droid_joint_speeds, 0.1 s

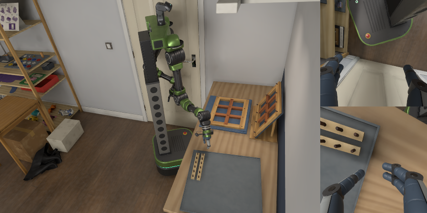R joints 72 -1 105 -13 -67 -160, 195 -639 857, 1 2 -100, 2 100 2, 38, tips 0 -28 145, 12 27 146, -12 27 146. L joints -24 -41 103 1 -98 1, 90 215 684, 7 -3 -100, -92 39 -7, 126, tips 0 75 145, 12 -74 147, -12 -74 147. Torso joints 670. Base. Camera -142 -1860 2205, 2 80 -60, 98 -13 -13

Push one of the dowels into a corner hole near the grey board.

[0.22, 0.21, -0.25, -0.04, 0.03, 0.08, 0.70, 0.000, 0.000, 0.000, 0.000, 0.000, 0.000, 0.000, 0.000, 0.000, 0.01, 0.00, 0.00, -0.01, 0.00, -0.01, 0.00, 0.000, 0.000, 0.000, 0.000, 0.000, 0.000, 0.000, 0.000, 0.000, 0.000, 0.000, 0.000, 0.00]
